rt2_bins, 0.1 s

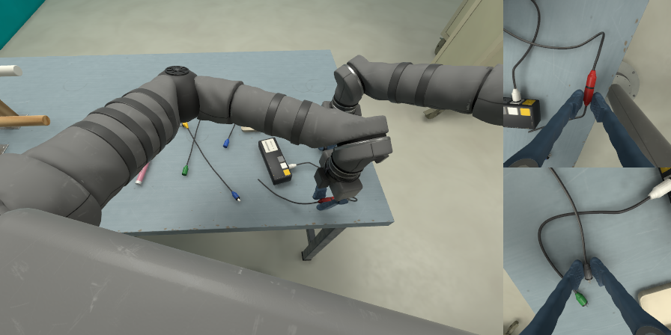R 588 -97 14, 0 0 -100, -13 99 0, 12. L 368 -95 60, 1 0 -100, -89 -45 -1, 13. Camera 86 17 612, 51 13 -85, 25 -97 0

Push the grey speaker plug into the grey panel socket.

0 128 128 128 128 128 128 255 128 127 123 128 128 128 254
